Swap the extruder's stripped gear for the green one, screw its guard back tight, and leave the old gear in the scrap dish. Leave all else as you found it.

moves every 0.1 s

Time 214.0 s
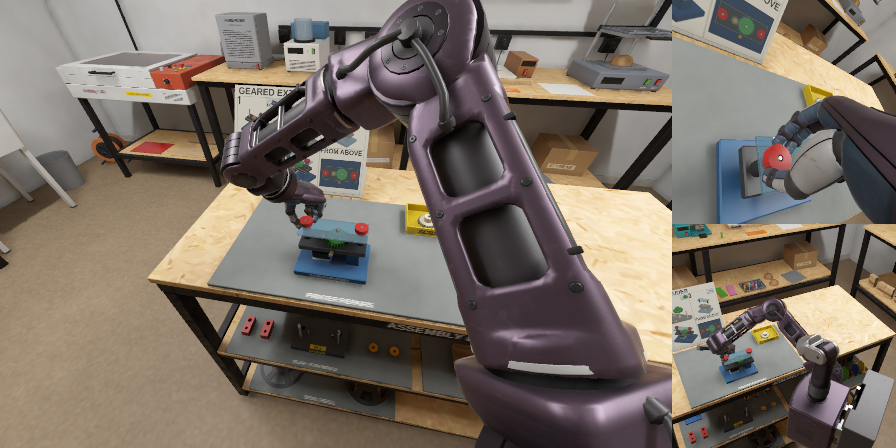C542 R486591353500600500577500564022t513522604i520556605m506557605r492536547l482535543e522514313 E476542

R500499499500482500500t500497500i500503500m500503500e510493498
R500499499500460500500t500497500i499505500m500504500
R500499498500451500500e545499505
R500500498500448500500i500501500e560517513
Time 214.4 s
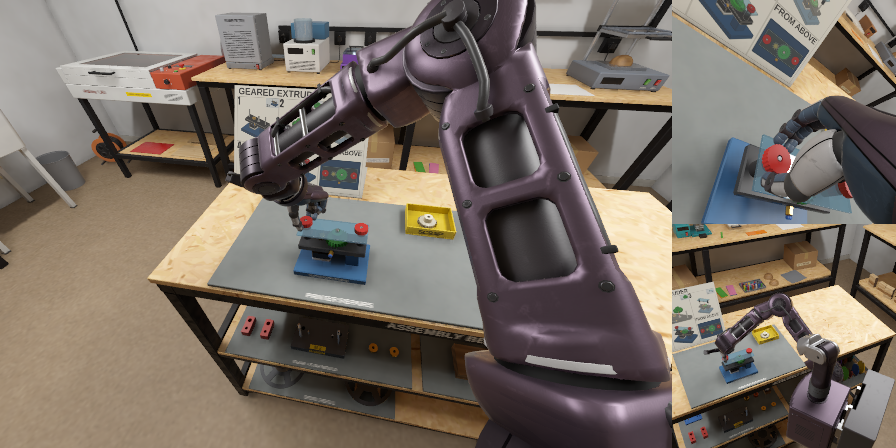C542 R486591353501600499539500592029t513519604i519561605m506560605r492536547l482535543e532512313 E476542

R499500499500448501500t500498500r500498502l500499501e567534516
R499500499500449501500i501500500r500498505l500499504e565546513
R500499500500449501500r500499504e555541505
R500499500500449501500r500500503l501499505
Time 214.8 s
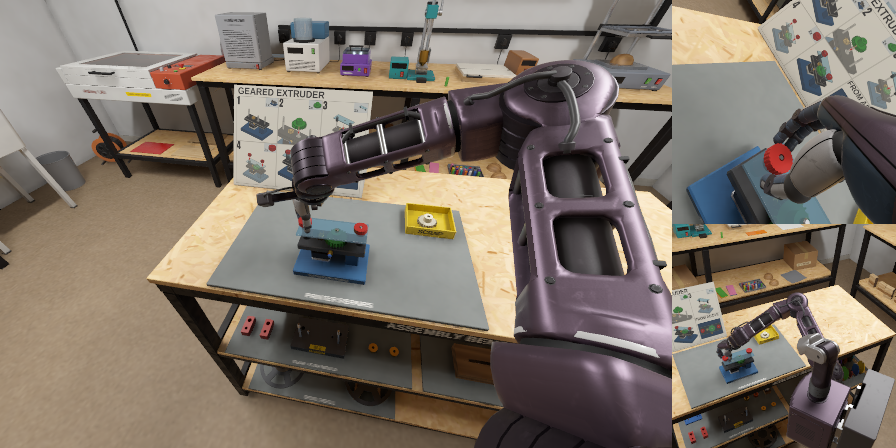C542 R485591353501600499464501593031t512517604i520561605m506561605r492534551l482534546e557527318 E476542

R500499499501451501500m500501500r500501503
R500499499501455501500l500499503
R499499500500457501500r500500503
R499499500500458501500e506532506
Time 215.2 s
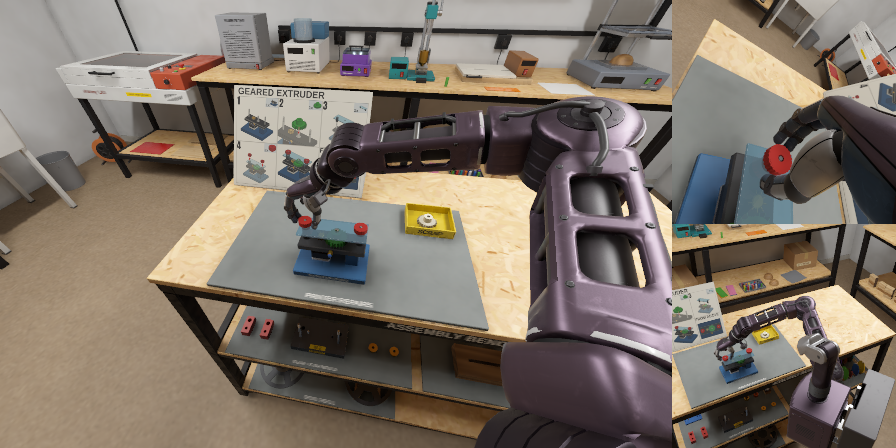C542 R485591353501600500412501548032t512517604i520561605m506562605r492535554l482532549e566534317 E476542

R500500500500457501500
R501500500500454500500
R499499499500450500500r500500501
R498500499500449500500e465510512
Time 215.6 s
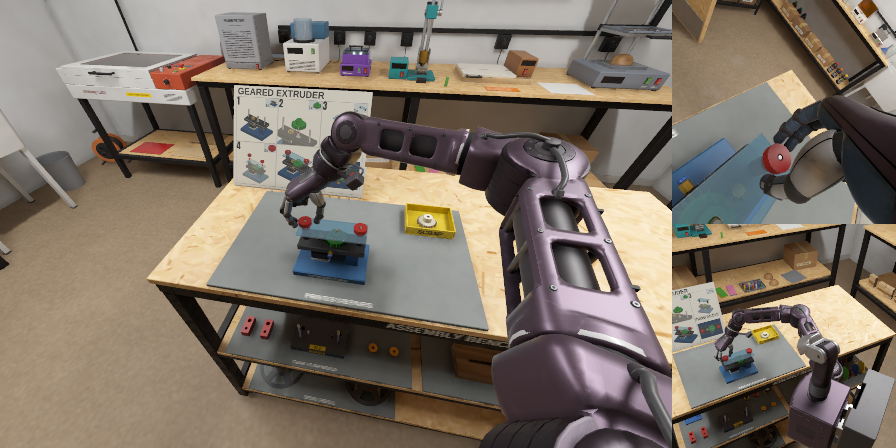C542 R485591353501600500402501482032t512517604i520561605m506562605r492534555l482532550e561546321 E476542

R499500499500453501500t500504500i500496500m500496500e461501511
R499499499500472500500
Rt500504500i500496500m500496500
R500499498501498499500t500503500i500497500m500496500
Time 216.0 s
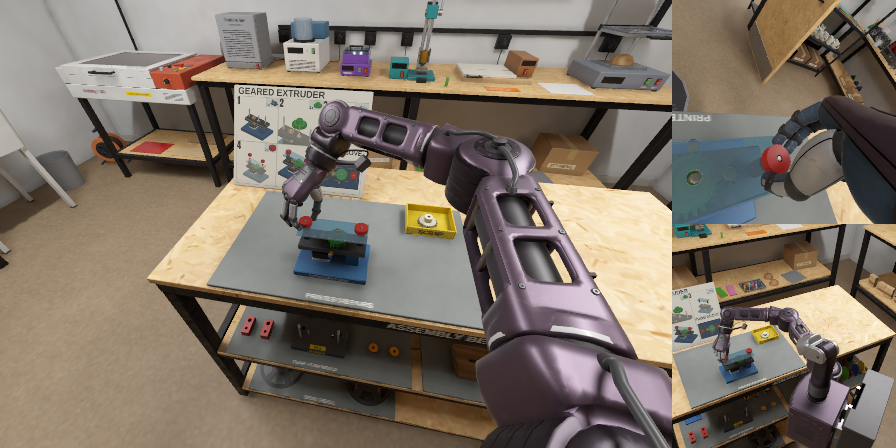C542 R485591353500600500420499440026t513520604i520558605m506558605r492534556l482532550e550547324 E476542

Rt500505499m500498499
Rt502515496i499493498m499493497r500500498l501501498
Rt503525491i498489496m499489495
R500500499500505500500t503526491i498488497r500500497
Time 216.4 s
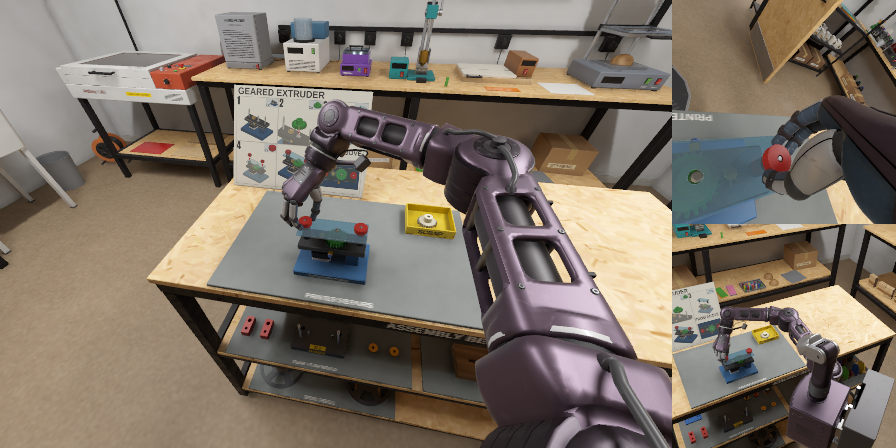C542 R485591353500600500420500440021t513522604i520556605m505556604r492534554l482533548e550546324 E476542

R499499499500524500500t503526490i498487496m500488496l500500498e522493494
R499499499501542500500t503525491r500500498
R500500499501549500500r500500498l500500498
R500500499500550500500r500500498l501501498e528479486
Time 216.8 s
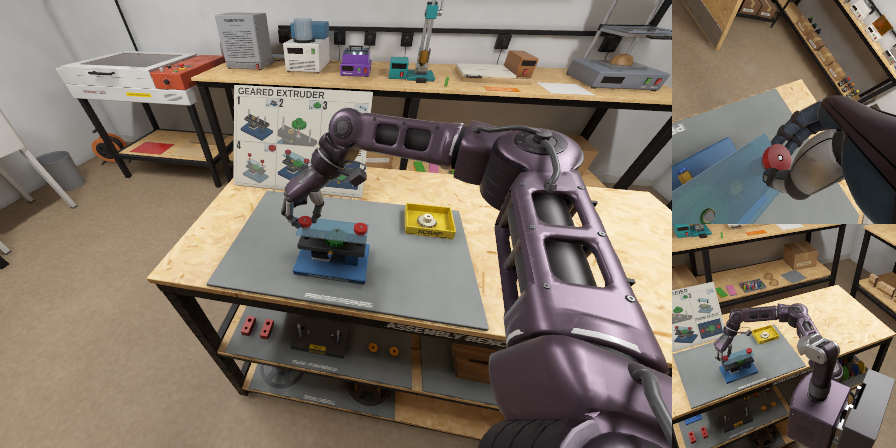C542 R485591354501600501401501489020t513523604i520556605m505556605r492534552l482533546e561542321 E476542

R499499499500547501500t502523491i498488496m500489496r500500498
R499499499500543501500t502522492i498489497m500490496r500500498l500501498
R499500499500541500500r500500498
R499500499500541500500t503521493i498490497r500500498e495490499
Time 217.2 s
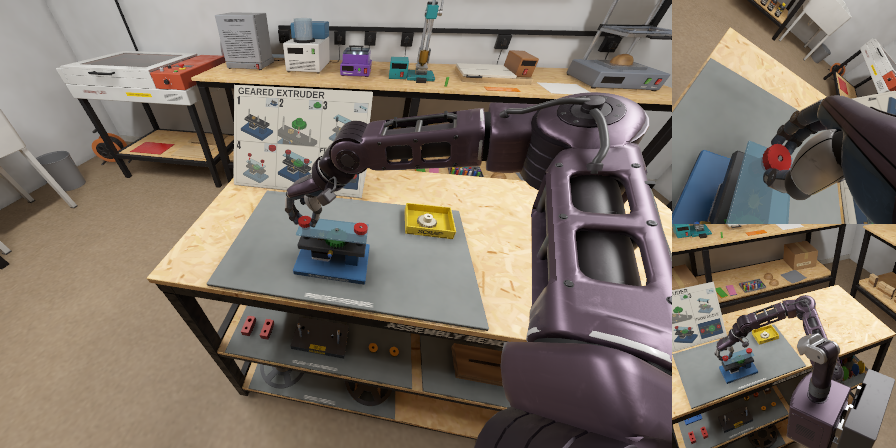C542 R485591353501600500415500552021t512523604i520556605m505556605r492534549l482534544e565531317 E476542

R499500499500542500500t503520493m499491496r500501498l500501499e493503504
R500500500500546500500t504519494m499490497
R499500500500551500500e471491507
R499500499500552500500m500491497r499501499e461483505
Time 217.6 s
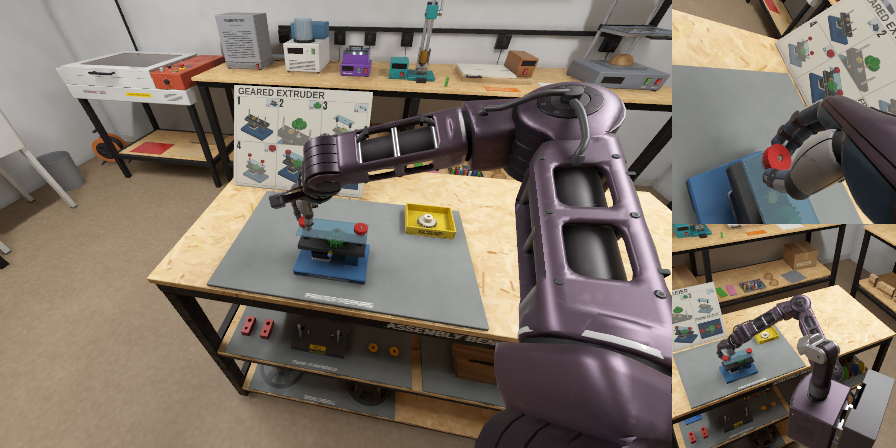C542 R485591353500600500467501595021t512523604i520556605m504556605r492535548l482535543e558530319 E476542

R499500499500551500500e451473500
R499500499500551499500e442465492
R500500499500552499500e436466486
R500500499500552499500e438476484
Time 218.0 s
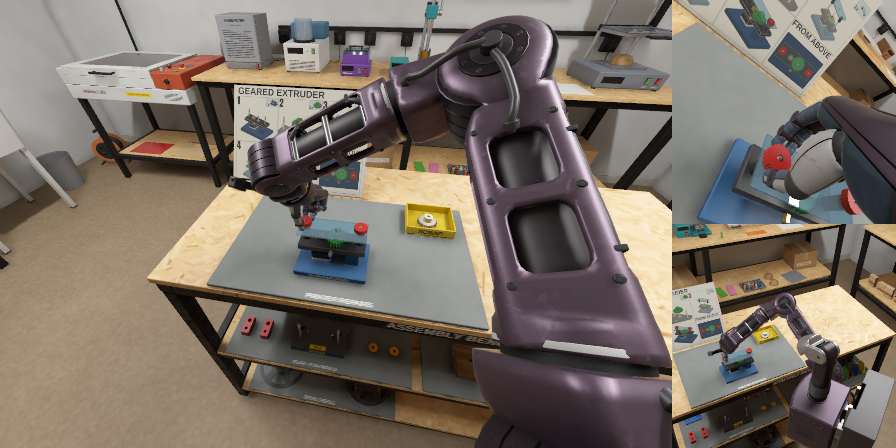C542 R485591353500600499543501590021t512523604i520556605m505556605r491536547l482535543e534516316 E476542

R500499499500546500500t501513496i499494498m500494498e452492490
R500499499500528500500t500504499i500498499m500498499
R500500499500505500500t500499500i500501500m500501500
R500499499500477500500t500497500i500504500m500503500
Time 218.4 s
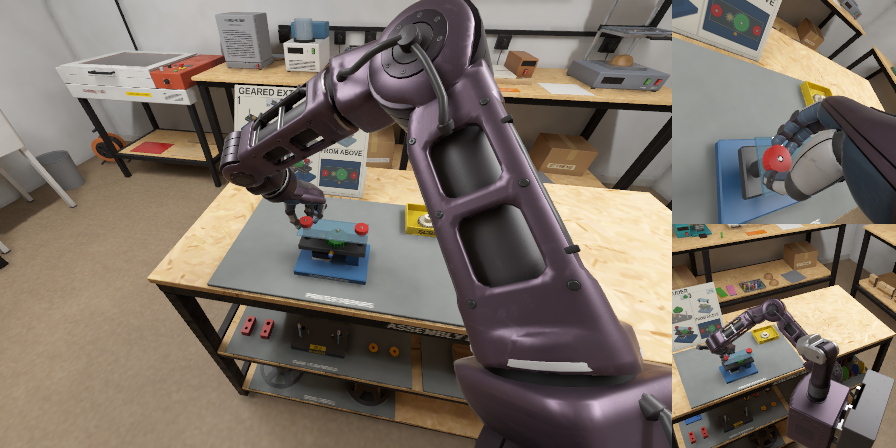C542 R486591353500600499576501565023t512521604i521556605m505556605r491536547l482535543e522514313 E476542

R500499499500457500500t501497500i500505500m500505500e529490498
R500500498500449500500m500504500e543497502
R499500498500448500500t500498500i500501500m500502500e558517511
R498499498500448501500r500500501l500499502e567536515
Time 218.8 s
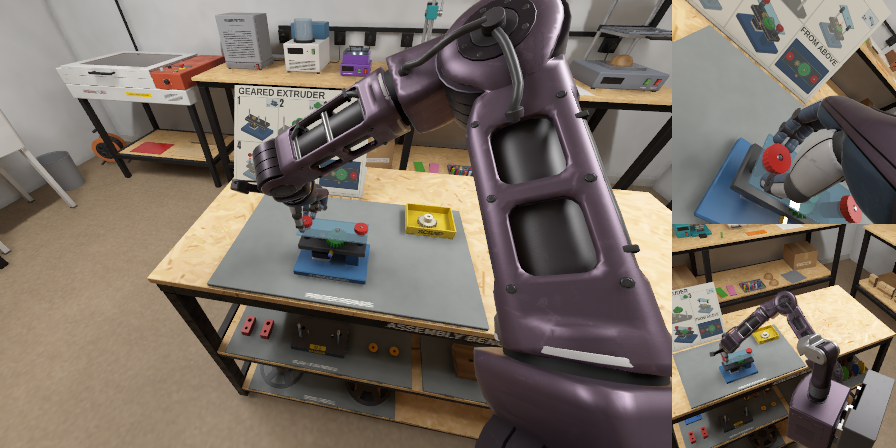C542 R486591353501600499517501599030t513518604i521561605m505561605r491536547l482535543e540515315 E476542

R499499499500448501500i500500501r500499503e564543511
R500499500501449501500r501497504l501498505
R500499499501449501500i499501500m500501500r500499505l500499502
R499499499501452501500
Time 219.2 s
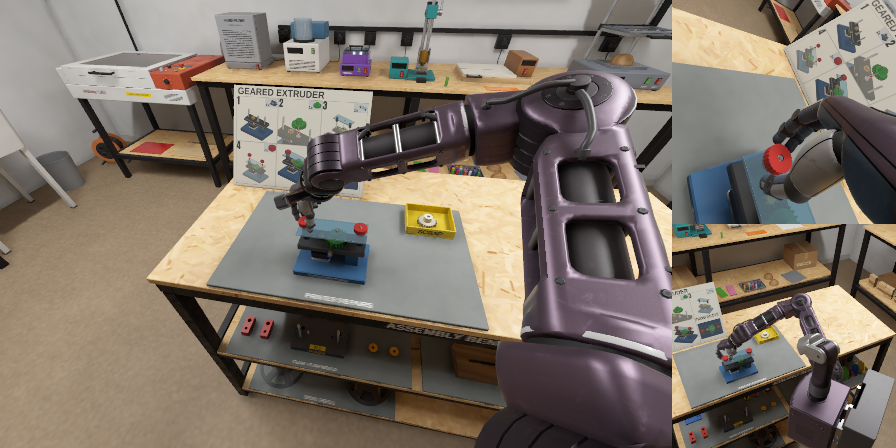C542 R485591353501600499443501582031t513517604i520561605m505561605r492533551l482533547e561528317 E476542

R499499500500456501500r500501503l500499502
R500499500500457501500r500500502
R500499500500457501500r500500502
R500499500500456501500l501500501
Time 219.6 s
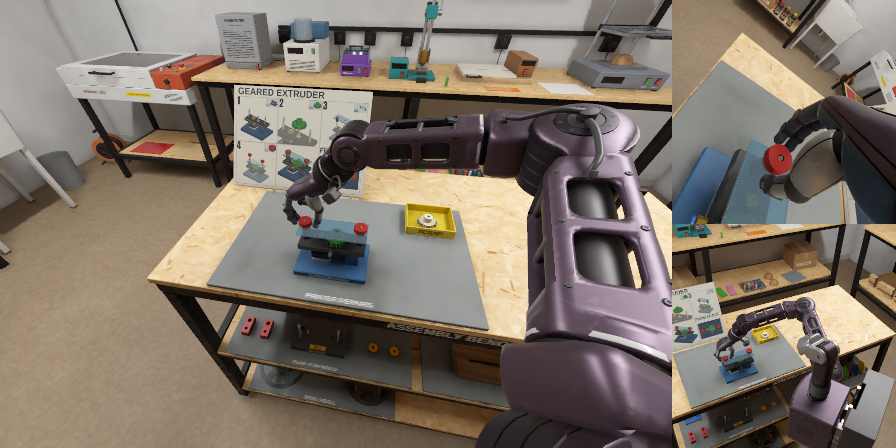C542 R485591353501600500405501531032t513517604i520561605m505562605r492534554l482532549e566537318 E476542

R499500500500453500500r500500501l501500501
R499500499500450500500
R499500499500448501500l500500501
R499499498500456501500t500504500i500496500m501496500e464504510
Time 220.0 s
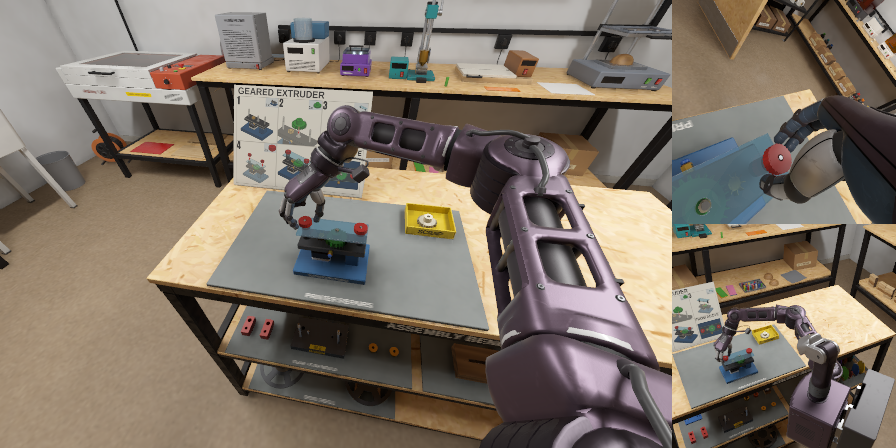C542 R485591353500600500409500459032t513517604i520561605m505562605r492534555l482532549e556546323 E476542

R499499498500476500500
R499499499501492499500t500504500m500496500
Rt500504500i500496500m500496500
Rt500505499i500499500m500499500
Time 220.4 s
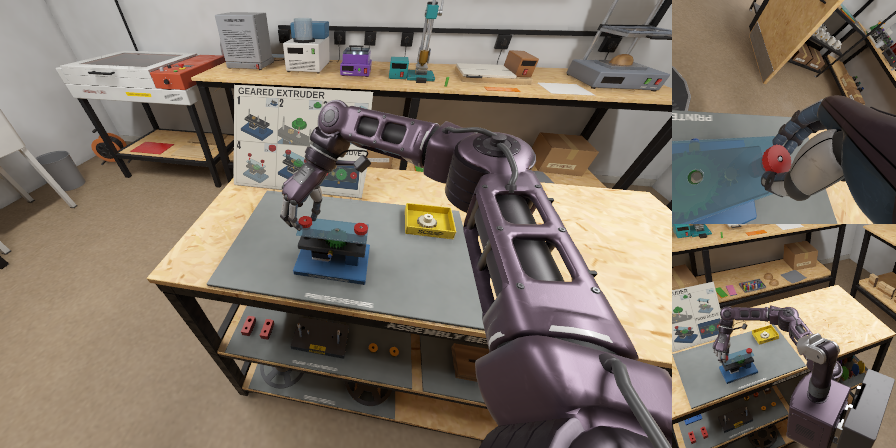C542 R485591353500600500420500440025t512520604i520557605m505558605r492534555l482532550e550546324 E476542

Rt501515496i499494499m500494498r500500498l500501498
Rt503525491i499489496m499490495l501500498
R500499499500508500500t503525490i499488496m499489495r500500497
R499499499500528500500t503526491i499486496m499487496l501500498
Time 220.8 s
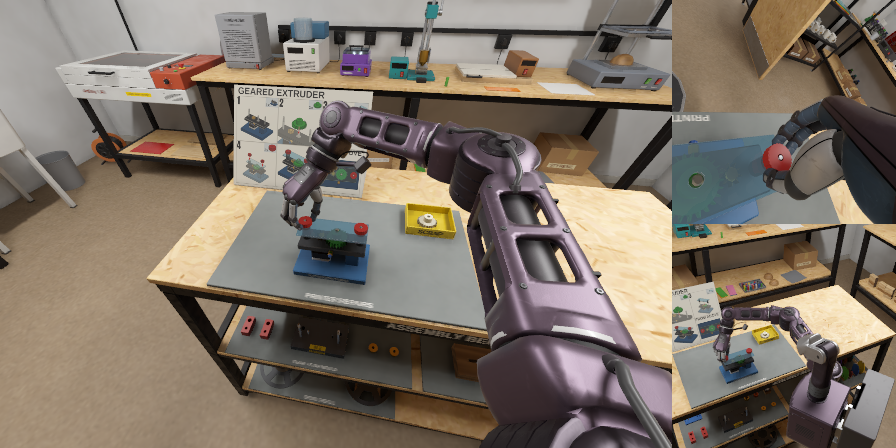C542 R486591353500600500414500449021t513523604i520556605m505556604r492534553l483533548e551545324 E476542

R499499498501545500500m500488496r500500498e537489489
R500499498501551500500r500500498l500500498
R499499499500549501500t503524491i497488496r500500498l500500498e524478487
R499499499500546501500t503521493i497489497m500490497r500500498
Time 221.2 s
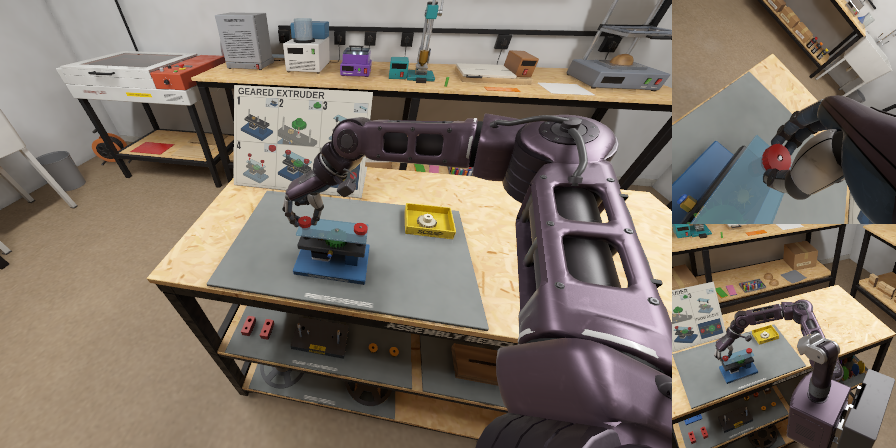C542 R485591353500600500402500519020t512523604i520556605m505556605r492534551l482533545e564538319 E476542

R499499498500542500500t503519494i498491497m500492497r500500498l500501498
R499500499500540500500t503517495i499491498r500500498e498481495
R499500499500540500500t503515495i499492497m499493497r500501498e497496500
R499500499500542500500t503515496i499493498l500501499
